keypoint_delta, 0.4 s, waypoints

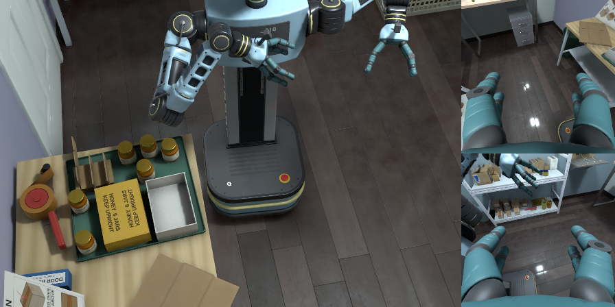R 127 1371 1213, 87 48 -4, -7 3 -100, 100, tips 19 -57 132, 19 59 132, -19 59 132, -19 -59 132. L 436 1403 1208, -10 57 -81, -99 4 16, 112, tips 19 66 131, 19 -66 131, -19 -66 131, -19 66 131. Base. Camera 2547, -2 84 55, 100 3 0

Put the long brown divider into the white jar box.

R405501466501507454490509518t500516500i500483500m500483500r500517500 L499500500500499500500499500 B500500500
